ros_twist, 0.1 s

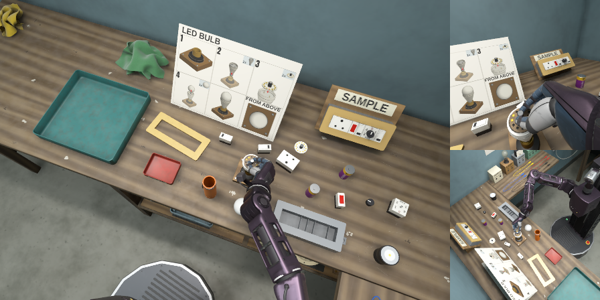R 635 -56 128, 34 67 -66, 89 -46 0, 2, tips 13 28 104, 14 48 105, 5 37 54, -8 34 48, -18 34 44. Base. Camera 302 -150 980, 34 20 -92, 53 -85 1

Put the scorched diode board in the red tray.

twist: {linear: {x: -0.009, y: 0.025, z: 0.065}, angular: {x: 0.01, y: -0.01, z: 0.08}}
gripper: {position: 0.000}
thumb: {thumb_x: 0.000, thumb_y: 0.000, thumb_z: 0.000}
index: {index_x: 0.000, index_y: 0.000, index_z: 0.000}
middle: {middle_x: 0.000, middle_y: 0.000, middle_z: 0.000}
ring: {ring_x: 0.000, ring_y: 0.000, ring_z: 0.000}
little: {little_x: 0.000, little_y: 0.000, little_z: 0.000}
cmd_vel: {linear: {x: 0.000, y: 0.000}, angular: {z: 0.00}}
